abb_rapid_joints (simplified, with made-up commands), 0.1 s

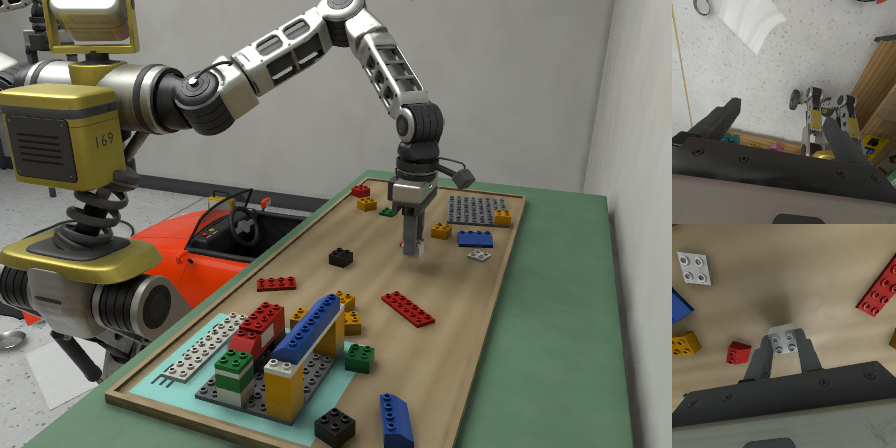R joints 131 39 92 105 63 56 -42, 55 -609 874, 0 0 -100, -100 5 0, 30. L joints 14 113 12 118 123 -101 31, 288 364 1073, 0 0 -100, 0 -100 0, 110. Torso joints 339. Base. Camera -844 -800 1272, 87 32 -37, 35 -94 0
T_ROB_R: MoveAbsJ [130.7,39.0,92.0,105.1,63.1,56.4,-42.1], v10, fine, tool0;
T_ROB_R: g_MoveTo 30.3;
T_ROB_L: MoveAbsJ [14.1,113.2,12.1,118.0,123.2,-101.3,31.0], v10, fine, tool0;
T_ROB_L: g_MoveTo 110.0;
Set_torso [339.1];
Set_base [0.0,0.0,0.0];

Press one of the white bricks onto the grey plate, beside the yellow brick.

T_ROB_R: MoveAbsJ [127.6,34.4,95.9,101.0,61.1,59.3,-34.7], v300, fine, tool0;
T_ROB_R: g_MoveTo 0.0;
Set_base [0.2,0.0,0.0];
